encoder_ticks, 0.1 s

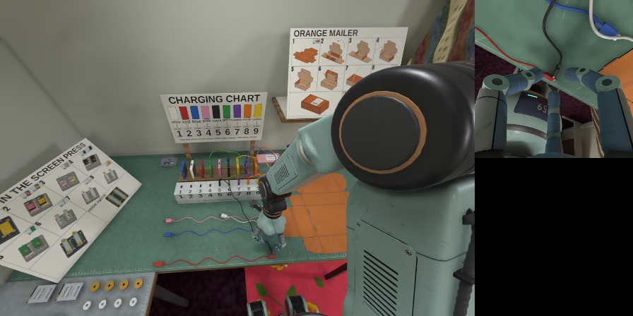R joints -10 17 133 0 35 98, 258 60 55, -25 -2 -97, 4 -100 1, 33, tips 0 -25 146, 21 12 147, -21 12 147. Torso joints 244. Base. Camera 55 201 695, 70 -8 -71, -12 -99 0
1929,2241,3560,2047,2448,3165,33,0,-25,146,21,12,147,-21,12,147,244,0,0,2048

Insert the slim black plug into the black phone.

1949,2256,3545,2096,2477,3375,34,0,-25,146,21,13,147,-21,13,146,244,0,0,2048
